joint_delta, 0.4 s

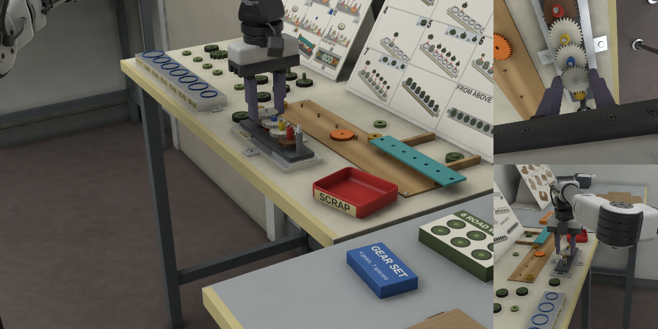R joints -68 96 88 115 84 89 27, 677 80 61, 0 -1 -100, -96 -28 0, 39. Torso joints 568. Camera 479 -1053 508, 13 89 -43, 98 -17 -6

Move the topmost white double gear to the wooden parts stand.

R500514480494479513504494
